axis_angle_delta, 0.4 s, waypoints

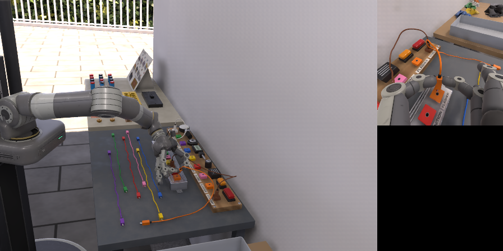R 673 162 95, 66 -51 -56, -61 -79 0, 9, tips 0 -19 157, 30 95 176, 0 13 160, -30 97 176. Base. Camera 910 -1108 863, -15 91 -39, 98 19 6

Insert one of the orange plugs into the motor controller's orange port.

position: -0.1 0.1 -0.5; rotation: 0.79 0.29 0.55 0.2; gripper: 0.0; thumb: 0.0 0.4 -0.2; index: 0.0 0.0 0.0; middle: 0.0 -0.7 -0.3; ring: 0.0 0.0 0.0
base: 0.0 0.0 0.0
